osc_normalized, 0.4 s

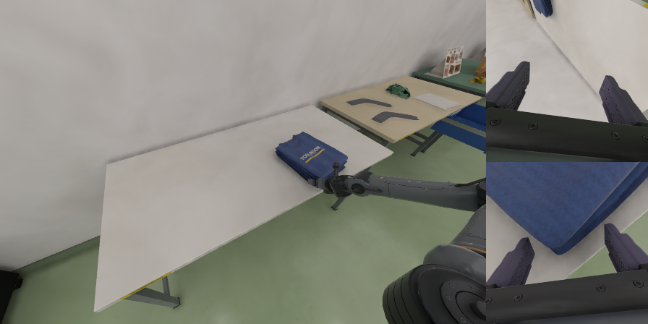R 324 -708 842, 46 -49 -74, -72 -69 0, 94. L 459 240 1155, 23 -88 -42, 39 48 -79, 94. Base. Head -43 46. Camera 219 -55 1531, 51 -47 -72, -68 -73 0

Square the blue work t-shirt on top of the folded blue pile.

[0.153, -0.149, 0.001, -0.009, -0.010, 0.015, -1.00, 0.000, 0.000, 0.000, 0.000, 0.000, 0.000, -0.99, 0.000, 0.000, 0.000, 0.000, 0.000]
